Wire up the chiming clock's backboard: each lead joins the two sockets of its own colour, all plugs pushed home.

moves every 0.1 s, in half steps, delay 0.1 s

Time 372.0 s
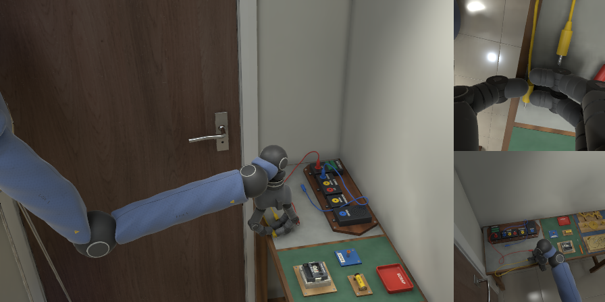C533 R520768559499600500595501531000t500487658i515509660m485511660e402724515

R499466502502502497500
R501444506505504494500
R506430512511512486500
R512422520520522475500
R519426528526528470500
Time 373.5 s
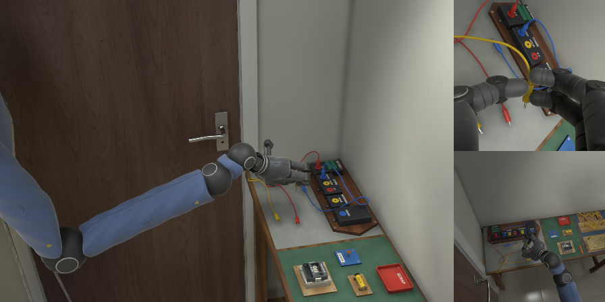C533 R543736584567557548574454451000t500487658i515509660m485511660e381732509

R541502548549514477500e489502504
R540506550549512477500e502500501
R543508549550510479500e517498495
R544514551552508480500e531492506
R547522550549506480500e543484519
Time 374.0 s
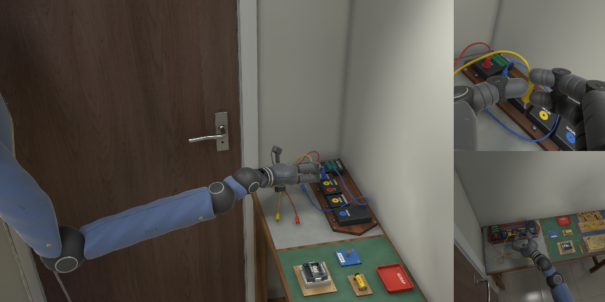C533 R556737597580518557560471425000t500487658i515509660m485511660e383731511

R545526549542504482500e560480512
R540530542531500487500e565476511
R530528529518500494500e554478515
R518522519507500498500e536484513
R505512509
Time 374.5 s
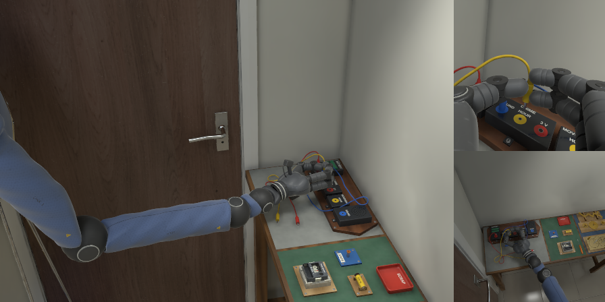C533 R566744607582496557556484419000t500487658i515509660m485511660e395726515

R500502503
hold
hold
hold
R499502502
R499506502500500503500
